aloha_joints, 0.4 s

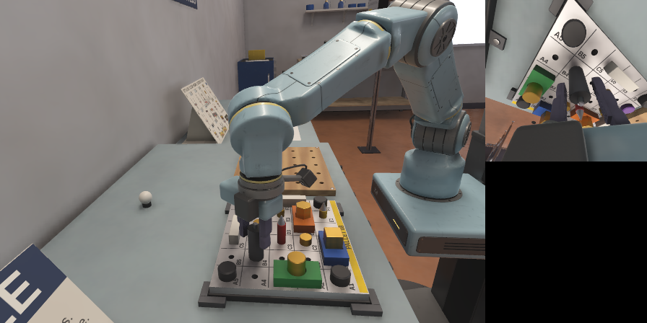R joints -53 47 -19 71 -6 76 -39, 516 427 58, 0 1 -100, 77 -63 -1, 36. Torso joints 464. Base. Camera 489 820 359, 13 -92 -38, -99 -12 -5
[-0.920, 0.821, -0.323, 1.240, -0.102, 1.319, -0.678, 0.50, 0.464, 0.000, 0.000, 0.000]

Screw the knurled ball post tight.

[-0.779, 0.768, -0.075, 1.307, -0.282, 1.254, -1.415, 0.50, 0.464, 0.000, 0.000, 0.000]
